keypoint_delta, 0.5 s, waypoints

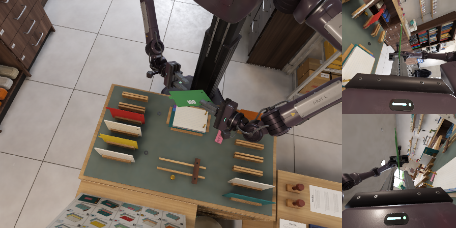R 106 832 499, 53 -38 -76, -9 86 -49, 26. L 166 775 388, -76 25 60, 10 -87 49, 1. Base. Camera 988, 5 91 40, 100 -6 0

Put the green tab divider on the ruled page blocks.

R536486468490496495490496495 L500500500500504498501496502 B500500500
